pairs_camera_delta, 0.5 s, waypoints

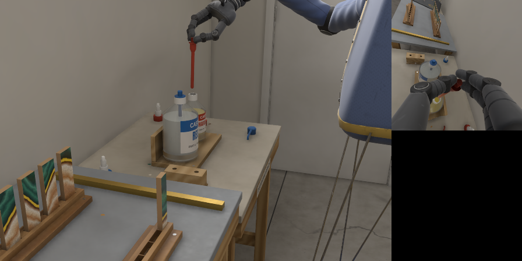R 1 -328 1612, -68 68 -26, -72 -58 37, 1, tips 0 -11 176, 15 6 176, -15 20 178. Base. Camera 667, 0 -93 -36

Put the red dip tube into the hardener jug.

position x=-2 y=+122 z=+45 rotation rx=+1.3 ry=+0.4 rz=-1.1 grip=-1 thumb thumb_x=+0 thumb_y=+4 thumb_z=-1 index index_x=+0 index_y=+0 index_z=+0 middle middle_x=+0 middle_y=-7 middle_z=-2 | base forward=+0 left=+0 turn_left=+0.0
